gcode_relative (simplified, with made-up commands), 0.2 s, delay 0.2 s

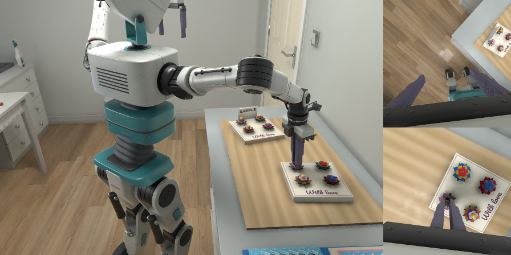R 272 -578 910, 10 -7 -99, -58 -81 0, 13. L 418 136 1280, 0 0 -100, 0 -100 0, 128. Base. Camera -710 -874 1560, 69 56 -46, 61 -79 -3

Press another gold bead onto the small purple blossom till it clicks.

T1 G91 G1 X0.0 Y-0.4 Z-2.0 A0.0 B0.0 C0.0 S0.2
